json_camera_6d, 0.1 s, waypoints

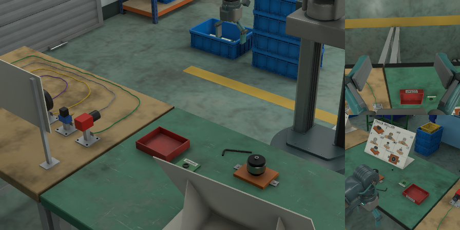R 217 -281 2042, 4 85 53, 76 31 -56, 96. Base. Camera 1077, -4 -85 -53
{"arm": {"position": [0.217, -0.281, 2.042], "rotation": [0.643, -0.427, 0.636, 0.765, 0.314, -0.563], "gripper": 0.096}, "base": [0.000, 0.000, 0.000]}

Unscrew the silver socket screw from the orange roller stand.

{"arm": {"position": [0.215, -0.278, 2.041], "rotation": [0.643, -0.430, 0.634, 0.765, 0.314, -0.562], "gripper": 0.096}, "base": [0.013, 0.000, 0.000]}
